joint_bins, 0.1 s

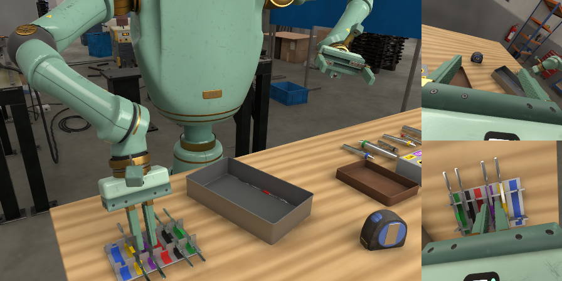R joints 69 43 -86 78 -134 67 12, 576 -280 882, 31 5 -95, 18 -98 1, 13. L joints 13 96 -56 143 100 46 134, 384 268 1090, 88 -45 -14, -41 -88 24, 110. Torso joints 394. Camera 1068 -336 1289, -86 31 -41, 34 94 0

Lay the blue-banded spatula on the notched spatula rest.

132 130 128 136 126 135 130 30 128 128 128 128 128 128 128 255 128
